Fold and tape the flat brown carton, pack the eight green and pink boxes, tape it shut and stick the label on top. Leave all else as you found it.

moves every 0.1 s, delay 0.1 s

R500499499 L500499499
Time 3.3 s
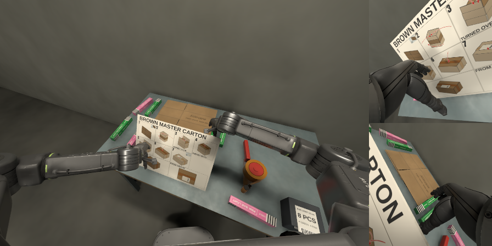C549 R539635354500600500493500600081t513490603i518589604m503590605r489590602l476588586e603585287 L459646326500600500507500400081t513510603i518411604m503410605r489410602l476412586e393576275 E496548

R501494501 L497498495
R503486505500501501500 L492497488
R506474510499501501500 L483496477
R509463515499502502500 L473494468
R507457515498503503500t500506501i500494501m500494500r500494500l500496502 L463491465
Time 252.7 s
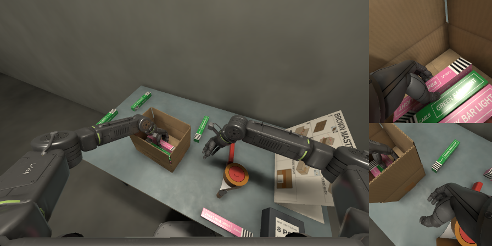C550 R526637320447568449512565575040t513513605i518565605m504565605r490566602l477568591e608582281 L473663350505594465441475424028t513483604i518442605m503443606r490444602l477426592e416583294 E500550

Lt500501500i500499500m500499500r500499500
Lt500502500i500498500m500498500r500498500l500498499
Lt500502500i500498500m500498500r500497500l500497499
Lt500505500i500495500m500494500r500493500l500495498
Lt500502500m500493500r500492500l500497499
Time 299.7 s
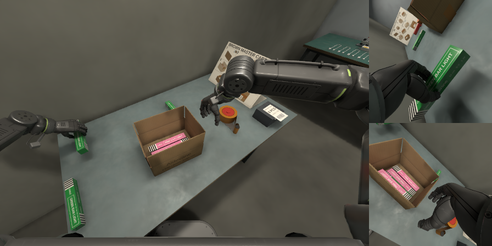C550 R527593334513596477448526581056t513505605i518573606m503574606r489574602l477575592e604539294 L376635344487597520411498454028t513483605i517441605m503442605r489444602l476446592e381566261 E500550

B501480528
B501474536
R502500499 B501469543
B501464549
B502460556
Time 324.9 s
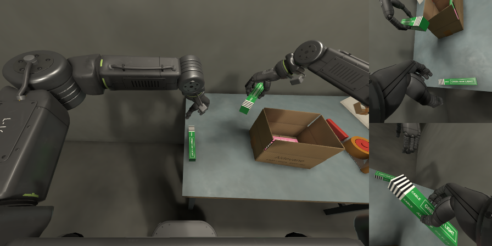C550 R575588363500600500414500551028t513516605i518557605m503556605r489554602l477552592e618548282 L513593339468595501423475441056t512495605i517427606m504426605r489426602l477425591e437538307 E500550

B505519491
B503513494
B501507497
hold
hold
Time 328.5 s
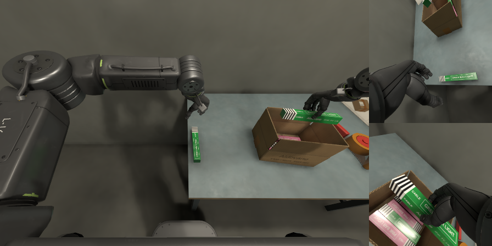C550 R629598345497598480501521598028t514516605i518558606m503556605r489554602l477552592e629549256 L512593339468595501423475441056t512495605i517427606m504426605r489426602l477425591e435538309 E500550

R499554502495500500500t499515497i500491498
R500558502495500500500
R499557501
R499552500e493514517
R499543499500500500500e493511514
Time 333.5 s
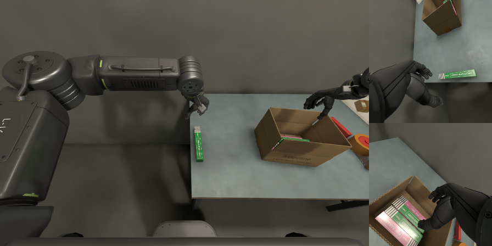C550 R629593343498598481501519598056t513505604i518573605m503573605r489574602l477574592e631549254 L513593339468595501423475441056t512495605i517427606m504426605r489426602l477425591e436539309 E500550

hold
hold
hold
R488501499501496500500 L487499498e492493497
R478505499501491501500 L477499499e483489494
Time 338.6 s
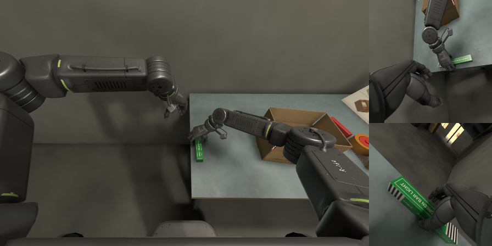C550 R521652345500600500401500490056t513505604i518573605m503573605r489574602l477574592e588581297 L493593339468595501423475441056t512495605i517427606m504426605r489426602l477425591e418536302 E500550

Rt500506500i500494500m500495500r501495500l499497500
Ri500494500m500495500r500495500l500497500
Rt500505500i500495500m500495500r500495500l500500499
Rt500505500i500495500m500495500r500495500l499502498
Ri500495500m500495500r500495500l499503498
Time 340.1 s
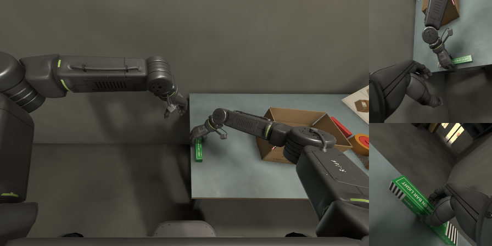C550 R521652345500600500401500490029t513517604i518559605m503558605r490556603l477573591e588581297 L493593339468595501423475441056t512495605i517427606m504426605r489426602l477425591e418536302 E500550

Rt500513497i500493498
Rt499513497l500501500
hold
hold
R500489499
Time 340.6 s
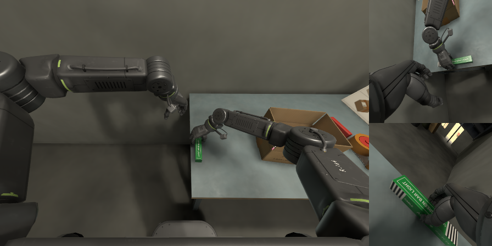C550 R521652345500600500400500490028t513518604i517559605m503558605r489556602l477573592e588581297 L493593339468595501423475441056t512495605i517427606m504426605r489426602l477425591e418536302 E500550

R501477499
R505456499500503500500e517476501
R512440499500506500500e526467498
R522429499500510500500e534460493
R530427499500514500500
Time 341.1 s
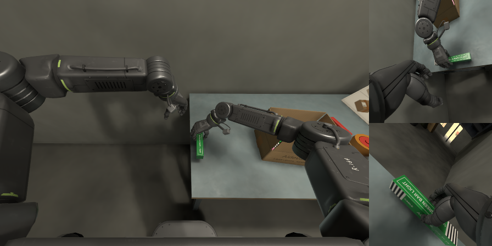C550 R523640345500600500400500493028t513518604i517559605m503558605r489556602l477573592e594574297 L493593339468595501423475441056t512495605i517427606m504426605r489426602l477425591e418536302 E500550

R535432500499517500500
R538440500499519500500
R539445500499519500500
R539448500499519499500
R540449499499519499500t498513497
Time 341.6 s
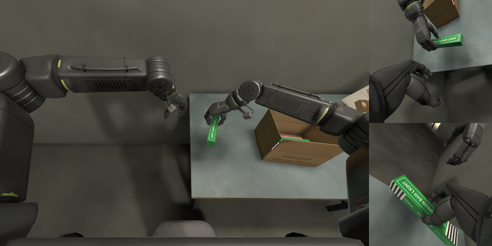C550 R537611345500600500402500518028t513518604i517559605m503558605r489556602l477573592e609560288 L493593339468595501423475441056t512495605i517427606m504426605r489426602l477425591e418536302 E500550

R542452500499519499500e522476476
R547458500499521500500
R553466500499522500500
R558478500499524500500
R561487500499524499500
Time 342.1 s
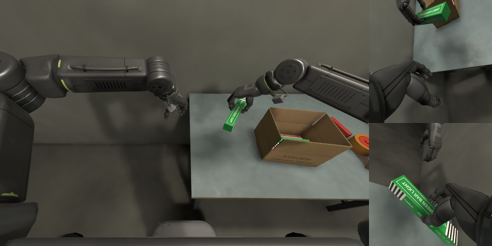C550 R557592346500600499412501547028t512517604i517559605m503558605r489556602l477573592e620550276 L493593339468595501423475441056t512495605i517427606m504426605r489426602l477425591e418536302 E500550

R563493501499524499500
R563497500499524499500
R563500500499524499500
R563501500500524499500
R563503500500525499500
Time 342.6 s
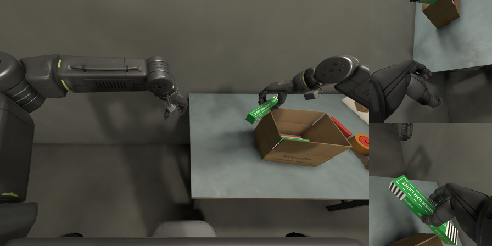C550 R585589347500600497435502576028t512517604i517559605m503558605r489556602l477573592e627550262 L493593339468595501423475441056t512495605i517427606m504426605r489426602l477425591e418536302 E500550

R563504500499527498500
R563507501499529498500
R562508501499530498500
R561510501500530499500
R556510500500528499500
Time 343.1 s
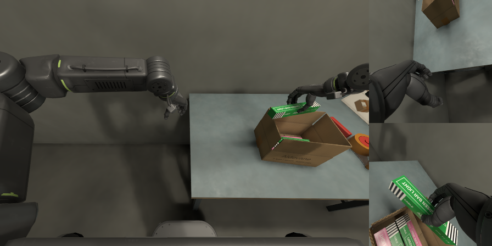C550 R613591347500600496472504596028t512517604i517559605m503558605r489556602l477573592e630550253 L493593339468595501423475441056t512495605i517427606m504426605r489426602l477425591e418536302 E500550

R546508500500523499500
R533505500500517499500
R518503500500510499500
R507501499
hold
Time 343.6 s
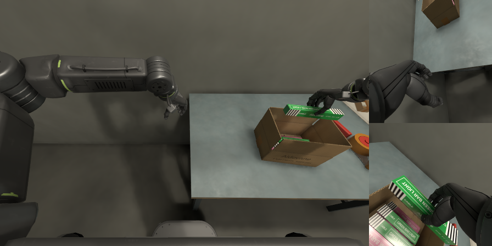C550 R633595348498600496504504600028t512517604i517559605m503558605r489556602l477573592e630551252 L493593339468595501423475441056t512495605i517427606m504426605r489426602l477425591e417536302 E500550

R499499499500500499500
hold
hold
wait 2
R498498499
R497498499
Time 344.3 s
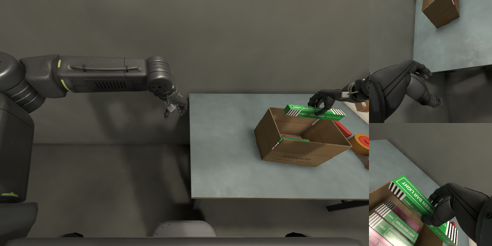C550 R633595348499600495505505600028t512517604i517559605m503558605r489556602l477573592e630551252 L493593339468595501423475441056t512495605i517427606m504426605r489426602l477425591e418536302 E500550

hold
hold
hold
R499508499500499500500e499498503 Le502501501
R499520501499498500500
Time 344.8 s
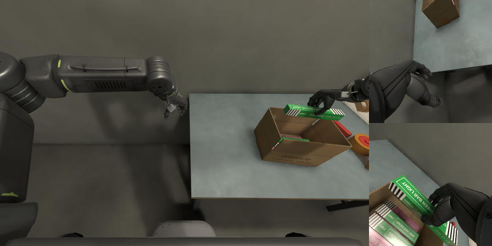C550 R633595348499600495505505600028t512517604i517559605m503558605r489556602l477573592e630551252 L493593339468595501423475441056t512495605i517427606m504426605r489426602l477425591e418536302 E500550

R499536504
R500549505499499500500
R500558506i500494499m500497500r501496499
R500561505499500500500
R499557504
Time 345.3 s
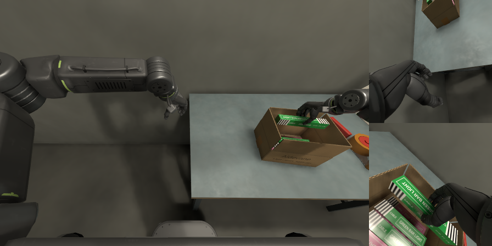C550 R633614350499600494502506600028t512518604i517559605m503558606r490556603l477573592e629554256 L493594339468595501423475441056t512495605i517427606m504426605r489426602l477425591e418536302 E500550

R499550501
R499541499
R499533499e494510512
R499527499e494507510
R499523499t499510498i500495499m501498499r500497499
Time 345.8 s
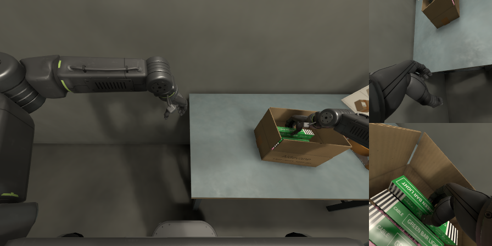C550 R633635351499600493502507600028t512518604i518559605m503558606r490556603l477573592e627560262 L493594339468595501423475441056t512495605i517427606m504426605r489426602l477425591e418536302 E500550

R499515499t500503500i500498500m500499500r500499500
Rt500499500i500501500m500501500r500501500
Rt500499500i500501500m500501500r500501500l500502500
Rt500498500i500502500m500502500r500502500l500503499
Rt500497500i500502500m500503500r500502500l500503499
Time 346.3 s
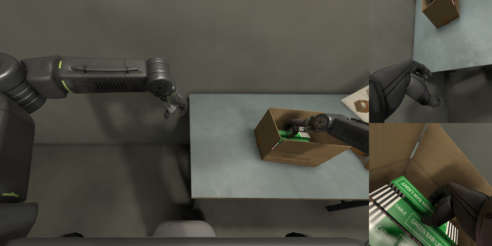C550 R633640351499600493503507600031t512516604i518561605m503559606r490558603l477575592e625562264 L493594339468595501423475441056t512495605i517427606m504426605r489426602l477425591e418536303 E500550

Rt500495500i500505500m500506500r500506500l500504498 L499499499
Rt500494500m500506499r500508499
Rt500493500l500501499
hold
Rt501495500r500501500l499500500
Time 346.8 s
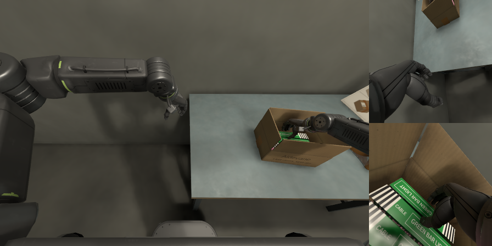C550 R633640351499600493503507600041t512512604i518566605m503565605r490566602l477575592e625562264 L493594339468595501423475441056t512495605i517427606m504426605r489426602l477425591e418536303 E500550

Rt501496501l499500500
Rl500498500
Rl500496500
Rt500499500m500502500l500497499
Rt500501500l499498499
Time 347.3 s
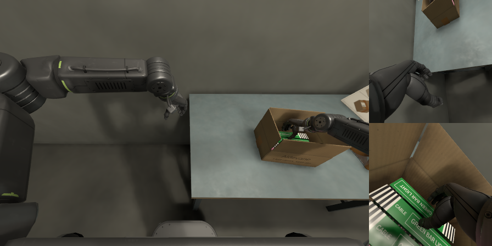C550 R633640351499600493503507600045t513508605i518566605m503565605r490567602l478568593e625562265 L493594339468595501423475441056t512495605i517427606m504426605r489426602l477425591e418536303 E500550

R499498499t500496500i500505500m501508500r500505500l500502499
R499490499t500493500i500508500m501512500r500507500l499508499
R499479499t500492500m501512500
R498465496t500498500m500509500l500504499
R498455491t500503500
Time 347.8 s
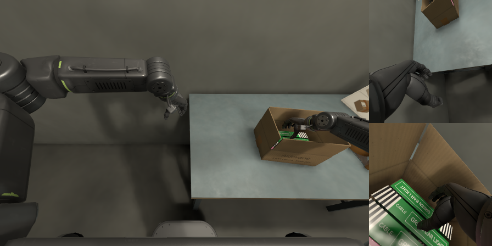C550 R633636351499600493503507600061t513501605i518573605m504576605r490573602l476575592e626561263 L493594339468595501423475441056t512495605i517427606m504426605r489426602l477425591e417536302 E500550

R498446488r500501500
R498441488501500500500m499497500
R498439490m499495500
R498441492501500500500m500495500
R498451494501500500500m500497500
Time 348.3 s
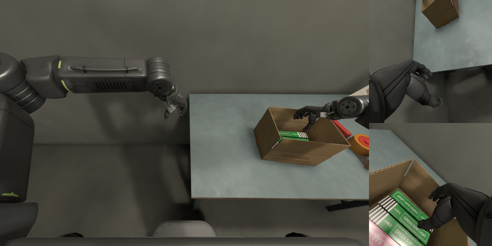C550 R633613347499600495503505600058t513505605i518574605m503576605r490574602l477575591e630554254 L493594339468595501423475441056t512495605i517427606m504426605r489426602l477425591e418536302 E500550

R499464496
R498479497
hold
R499497499
hold
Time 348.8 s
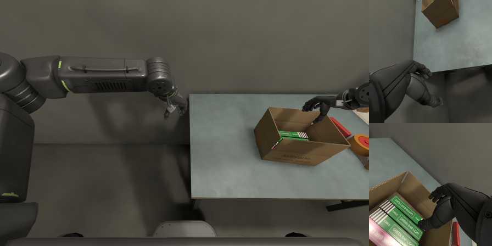C550 R632601346499600495503505600056t513505605i518574605m503574605r490574602l477575591e631552250 L493594339468595501423475441056t512495605i517427606m504426605r489426602l477425591e418536302 E500550

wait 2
B500494497
B500485492
B499474487
B499464482
B498456478
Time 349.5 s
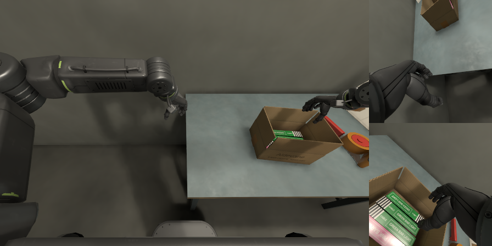C550 R633600346500600495503505600056t513505605i518574605m503574605r490574602l477575591e633552250 L494594339469595501423475441056t512495605i517427606m504426605r489426602l477425591e420536302 E500550

B498450474
B497445472
B497443471
B497443471
B498444471
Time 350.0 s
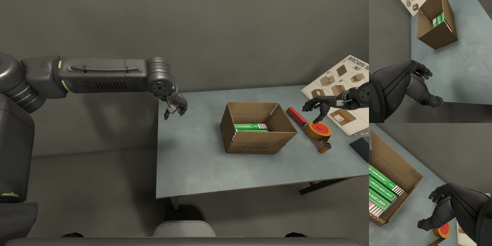C550 R632601346499600495503505600056t513505605i518574605m503574605r490574602l477575591e631552250 L493594339468595501423475441056t512495605i517427606m504426605r489426602l477425591e418536302 E500550

B498448473
B498454476
B499462481
B499471485
B499481490
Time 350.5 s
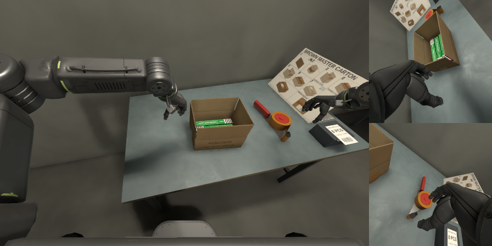C550 R632601346499600495503505600056t513505605i518574605m503574605r490574602l477575591e629552250 L492594339468595501423475441056t512495605i517427606m504426605r489426602l477425591e416536302 E500550

B500491495
B503494497
B508487493
B514476486
B519466480
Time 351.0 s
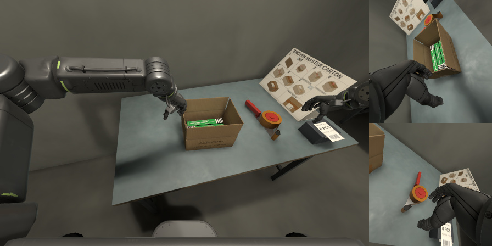C550 R633600347500600495503505600056t513505605i518574605m503574605r490574602l477575591e633552251 L493594340469595501423475441056t512495605i517427606m504426605r489426602l477425591e419536303 E500550

B523457476
B527450472
B530446469
B531445468
B530446469
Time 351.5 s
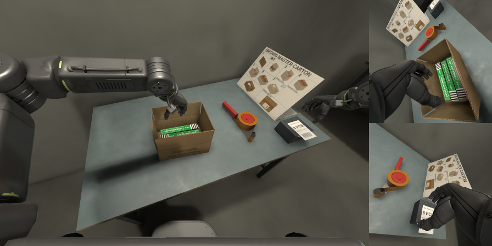C550 R632601346499600495503505600056t513505605i518574605m503574605r490574602l477575591e631552250 L493594339468595501423475441056t512495605i517427606m504426605r489426602l477425591e418536303 E500550

B528448470
B526453473
B522460477
B517469482
B512479488
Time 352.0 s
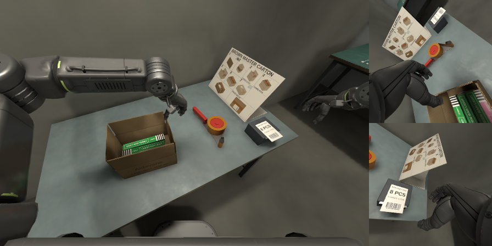C550 R632601346499600495503505600056t513505605i518574605m503574605r490574602l477575591e629551249 L492594339468595501423474441056t512495605i517427606m504426605r489426602l477425591e416536302 E500550

B506490494
hold
hold
hold
hold
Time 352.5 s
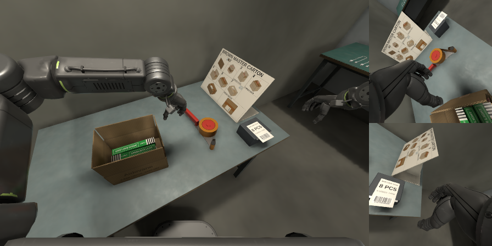C550 R632600346499600495503505600056t513505605i518574605m503574605r490574602l477575591e631551250 L492594339468595501423475441056t512495605i517427606m504426605r489426602l477425591e417536302 E500550

hold
hold
hold
hold
hold
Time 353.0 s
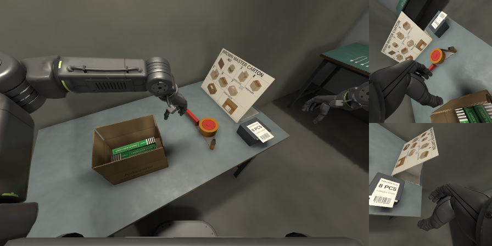C550 R632601346499600495503505600056t513505605i518574605m503574605r490574602l477575591e630552250 L493594339468595501423475441056t512495605i517427606m504426605r489426602l477425591e417536302 E500550

hold
hold
R489499498500496500500t500496500i500505500m500505500r500505500l500504499 L494500498t500506500i500494500m500495500r500495500l500496499
R477498496501492500500t500493500i500507500m500507500r500507500l500506498 L488500497500501499500t500511500i500489500m500489500r500490500l500492497
R461498493501486500500 L484500496500502498500t500514498i500486498m500485500r500487500l500490495
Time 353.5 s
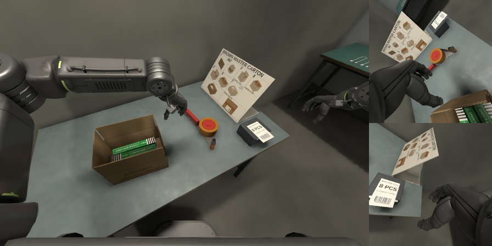C550 R632601346499600495502505600058t513504605i518575605m503575605r490575602l477576591e630552250 L492594339468595501423475441059t512496605i517425606m504425605r489425602l477423591e417536302 E500550

R449498491501482500500 L481501496500502497500l500492496
R440499490501479500500 L477501495500502497500r500494500
R436499490501477500500 L472502495500502497500l499496498
R434499489501476500500 L469502494500503497500t500501500
R433499489501476500500 L468502493500503496500
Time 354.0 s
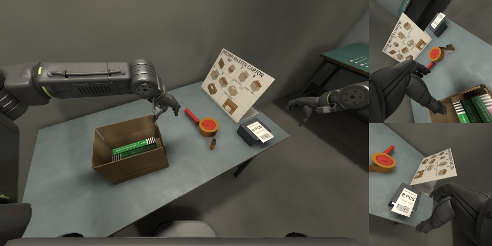C550 R611601343501600497475503597070t513498605i518580605m503581605r490581602l477581589e631552249 L484595338472596502421478443081t512510603i517414605m504410605r489410602l477413586e408538297 E500550

R433499489501476501500 L467502493499503496500
R433499489501476501500 L466503493499503496500
R434499489501476501500 L465503494499503496500e473505474
R434499489501476500500e493501526 L465502494500503496500
R434499489501476500500e490501530 L466502493500503496500
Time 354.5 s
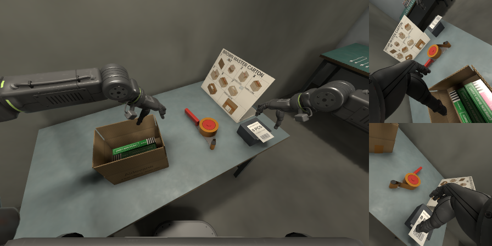C550 R585601339502600499446502584070t513498605i518580605m503581605r490581602l477581589e630553255 L472596336477597502417482447081t512511603i517414605m504410605r489410602l476412586e395542287 E500550

R435499489501476501500e489501531 L466502493500503496500
R435499489501477501500 L466503493499503497500
R435499489501477501500 L466502494499503497500
R435499489501476500500 L466502494500504496500
R435499489501476500500 L466502493500504496500
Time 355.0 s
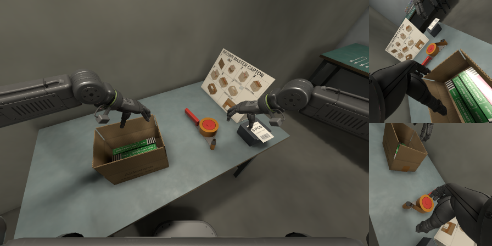C550 R553601335502600501417501556070t513498605i518580605m503581605r490581602l477581589e624554269 L456597333484599503413487452081t512510603i517414605m504410605r489410602l476412586e385545274 E500550

R435499489502476501500 L465503493500503496500
R436499489502477501500e467502542 L465503493499503496500
R436499489501477501500 L466503493499503496500
R436499489501477500500 L467502493499503497500
R436500489501476500500 L468502494500503497500
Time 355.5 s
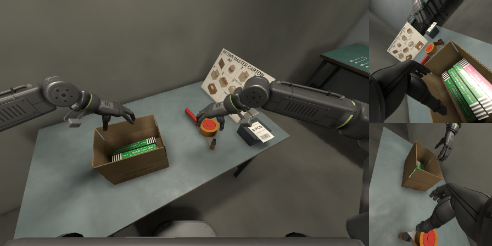C550 R525600330501600504403500523070t513498605i518580605m503581605r490581602l477581589e611556288 L441598330490599503410493457081t512510603i517414605m504410605r489410602l476412586e379548261 E500550

R436499489502476501500 L469502494500503497500
R436499489502477501500 L469502494500503496500
R437499489502477501500e442505530 L471501494500503497500
R439499489501478501500e440502526 L475501494500502497500
R443499490501479501500 L480501495500502498500
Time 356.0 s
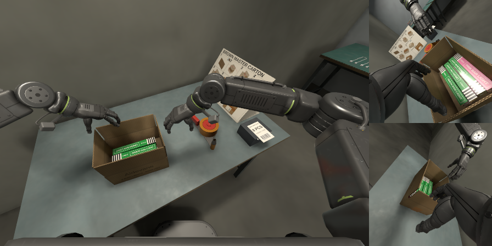C550 R496600326499600505401500487070t513498605i518580605m503581605r490581602l477581589e589558304 L427600328496600504408498461081t512510603i517414605m504410605r489410602l476412586e376550252 E500550

R453499492501483501500 L485501496499502498500
R466499493501487501500 L488501497
R481499496501492501500 L493500498
hold
hold
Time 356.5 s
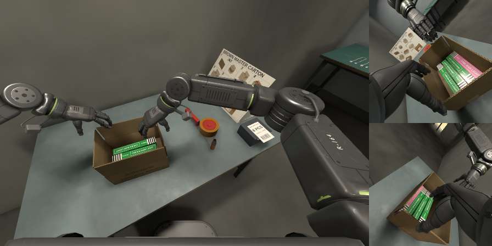C550 R477600323498600506407500463070t513498605i518580605m503581605r490581602l477581589e570559310 L420601327499600503407500463081t512510603i517414605m504410605r489410602l476412586e376550249 E500550

hold
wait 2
R502500499
R504500499
L502499499
hold
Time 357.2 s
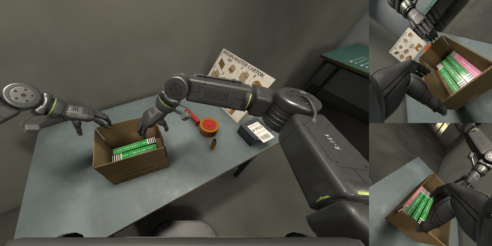C550 R477601323497600506408500462070t513498605i518580605m503581605r490581602l477581589e569560310 L419601327499600503407500463081t512510603i517414605m504410605r489410602l476412586e376550249 E500550

hold
hold
R501501499 L501500499
R501504499e499503500 L501504499e500504501
R501509499e499508500 L501508499e500508501
R501510499e499510501 L501509499e500510501
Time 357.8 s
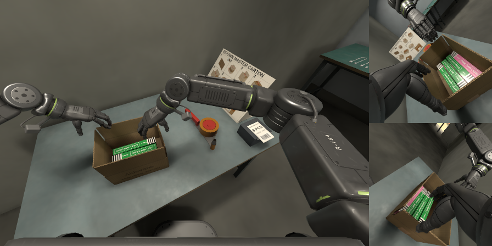C550 R477601323497600506407500462070t513498605i518580605m503581605r490581602l477581589e570560310 L420601327499600503407500463081t512510603i517414605m504410605r489410602l476412586e376551249 E500550

L501505499
hold
hold
hold
hold
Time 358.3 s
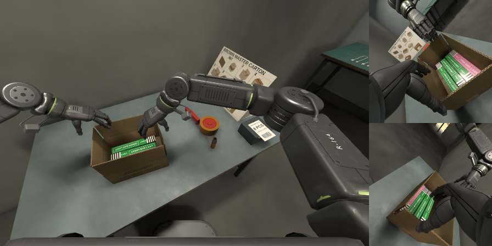C550 R477600323497600506407500462070t513498605i518580605m503581605r490581602l477581589e570559310 L420600327499600503407500463081t512510603i517414605m504410605r489410602l476412586e376550249 E500550

hold
R500508498 L501508499
R500518496 L502517499501501500500
R500528496501500499500 L502525499501500500500
R500532497501499500500 L502529499
R500529497500496500500 L502528500500498500500
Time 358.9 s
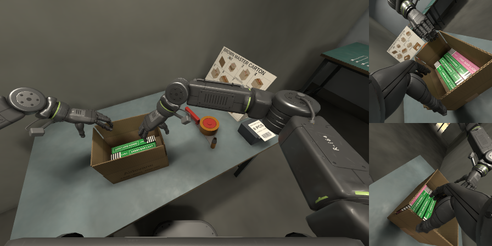C550 R477606322497600506407500462070t513498605i518580605m503581605r490581602l477581589e569562309 L420605327499600503407500463081t512510603i517414605m504410605r489410602l476412586e376551249 E500550

R501522496500492500500 L502525501500495500500
R501513494500486500500 L501516504500490500500
R502506492501481500500 L501508505501486500500
R502501492500479500500 L501502506501483500500
R502500492500479500500 L501500506501483500500
